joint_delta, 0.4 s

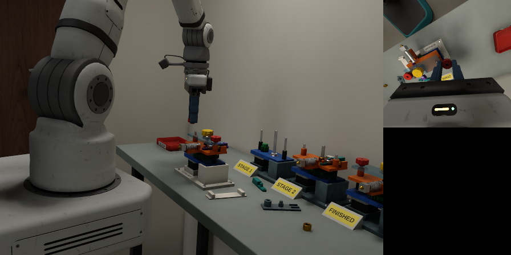R joints -24 23 113 0 44 -123, 494 193 150, -1 0 -100, 55 84 0, 24. Torso joints 471. Base. Camera -233 -660 349, 63 75 -20, 77 -64 5

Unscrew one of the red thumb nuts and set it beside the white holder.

R474578473498450977477
